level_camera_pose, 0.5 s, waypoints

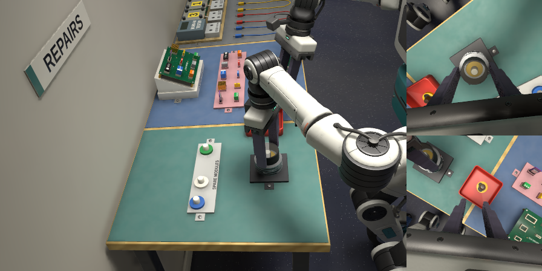R 118 645 886, -27 96 -8, -30 0 95, 38. L 53 710 709, 0 100 0, -51 0 -86, 68. Camera 773, -11 66 75, 99 16 0
R529661472473596492470500595038 L513678427500600500449500414068

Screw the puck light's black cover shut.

L513678427500600500552500415068
